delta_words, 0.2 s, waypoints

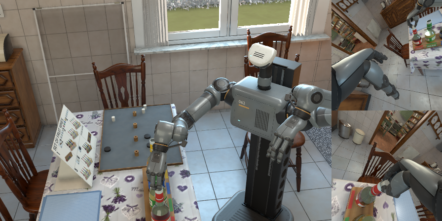R -71 1037 1100, -4 100 -9, -34 -9 -94, 12, tips 16 31 123, 25 58 125, 6 59 125, -14 43 56. L 392 862 1084, -1 100 0, 78 1 62, 96, tips 17 13 122, 29 -106 123, 6 -107 125, -18 -107 121. Base. Camera 1321, -2 53 85, 100 4 0

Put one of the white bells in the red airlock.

R down 1 tipaway 0 close 12t502515495i499491497m500493497r500500500 L right 0 B500500500
